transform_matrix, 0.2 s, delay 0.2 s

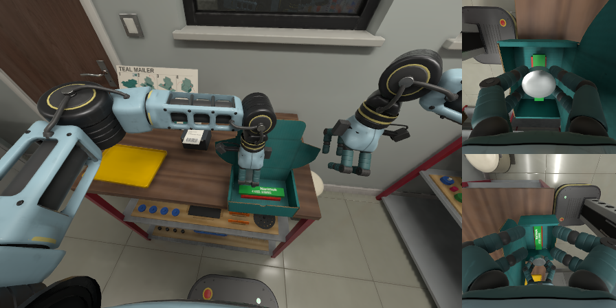R 419 -225 953, -3 10 -99, -100 1 3, 34, tips 19 -25 109, 19 25 110, -19 25 109, -19 -25 110. L 419 -15 866, 0 2 -100, 100 1 0, 30, tips 19 23 130, 19 -23 131, -19 -28 131, -19 28 131. Base. Head 6 49. Camera 132 6 1288, 66 7 -75, 10 -99 0
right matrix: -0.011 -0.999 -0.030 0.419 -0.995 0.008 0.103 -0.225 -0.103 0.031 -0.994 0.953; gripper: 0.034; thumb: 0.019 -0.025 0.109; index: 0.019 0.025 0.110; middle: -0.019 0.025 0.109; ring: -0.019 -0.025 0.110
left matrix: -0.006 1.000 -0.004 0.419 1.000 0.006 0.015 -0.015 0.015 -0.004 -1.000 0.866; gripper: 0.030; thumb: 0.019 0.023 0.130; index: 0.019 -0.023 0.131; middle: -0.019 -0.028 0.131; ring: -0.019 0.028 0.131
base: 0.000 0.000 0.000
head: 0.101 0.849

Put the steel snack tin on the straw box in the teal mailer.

right matrix: -0.011 -0.999 -0.030 0.419 -0.994 0.008 0.105 -0.226 -0.105 0.031 -0.994 0.952; gripper: 0.033; thumb: 0.019 -0.025 0.110; middle: -0.019 0.025 0.110
left matrix: -0.006 1.000 0.000 0.419 1.000 0.006 0.003 -0.067 0.003 0.000 -1.000 0.803; gripper: 0.015; thumb: 0.019 0.016 0.129; index: 0.019 -0.012 0.128; middle: -0.019 -0.014 0.128; ring: -0.019 0.014 0.128
